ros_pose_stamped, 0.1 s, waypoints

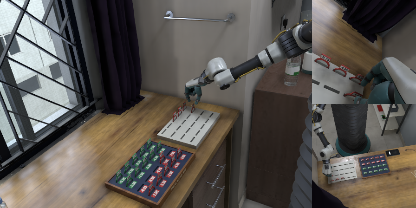R 307 -693 833, 6 -5 -100, 68 -73 8, 12, tips 15 28 125, 15 66 126, 6 43 74, -10 40 66, -21 39 59. Base. Camera 620 498 1531, -10 -86 -50, -98 16 -9
pose: {position: {x: 0.3074, y: -0.6928, z: 0.8332}, orientation: {x: 0.930, y: 0.365, z: 0.017, w: 0.036}}
gripper: {position: 0.0119}
thumb: {thumb_x: 0.0149, thumb_y: 0.0276, thumb_z: 0.1245}
index: {index_x: 0.0150, index_y: 0.0658, index_z: 0.1256}
middle: {middle_x: 0.0064, middle_y: 0.0433, middle_z: 0.0740}
ring: {ring_x: -0.0103, ring_y: 0.0403, ring_z: 0.0663}
little: {little_x: -0.0214, little_y: 0.0387, little_z: 0.0593}
base: {forward: 0.0000, left: 0.0000, turn_left: 0.000}

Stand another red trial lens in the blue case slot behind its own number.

pose: {position: {x: 0.3058, y: -0.6967, z: 0.8282}, orientation: {x: 0.930, y: 0.366, z: 0.014, w: 0.039}}
gripper: {position: 0.0120}
thumb: {thumb_x: 0.0149, thumb_y: 0.0282, thumb_z: 0.1243}
index: {index_x: 0.0145, index_y: 0.0664, index_z: 0.1257}
middle: {middle_x: 0.0063, middle_y: 0.0434, middle_z: 0.0742}
ring: {ring_x: -0.0104, ring_y: 0.0404, ring_z: 0.0663}
little: {little_x: -0.0211, little_y: 0.0386, little_z: 0.0592}
base: {forward: -0.0004, left: -0.0006, turn_left: 0.000}
